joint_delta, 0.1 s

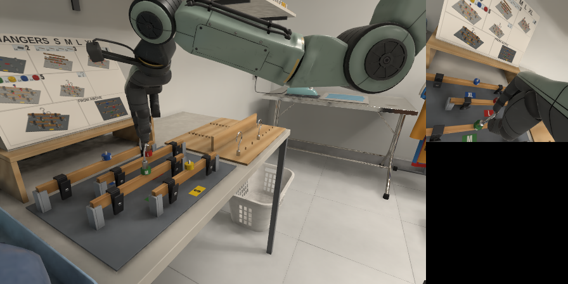R joints -36 28 78 -32 -87 59, 658 293 171, 0 1 -100, 89 -45 0, 7, tips 18 37 149, 21 74 150, 8 53 89, -13 48 80. Torso joints 744. Base. Camera 219 607 346, 56 -75 -36, -80 -60 2

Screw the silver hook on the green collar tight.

R487534441466454605498t502502500i500500500m500500499r500500500
